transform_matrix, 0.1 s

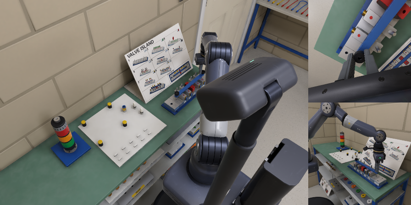R 439 -469 899, -1 -1 -100, 62 79 -1, 23. Base. Camera -132 506 1904, 46 -46 -76, -71 -71 0
matrix: -0.785 0.619 -0.005 0.439 0.619 0.785 -0.005 -0.469 0.001 -0.007 -1.000 0.899; gripper: 0.023
base: 0.000 0.000 0.000

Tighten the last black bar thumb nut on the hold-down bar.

matrix: -0.785 0.619 -0.005 0.439 0.619 0.785 -0.005 -0.468 0.001 -0.007 -1.000 0.899; gripper: 0.038
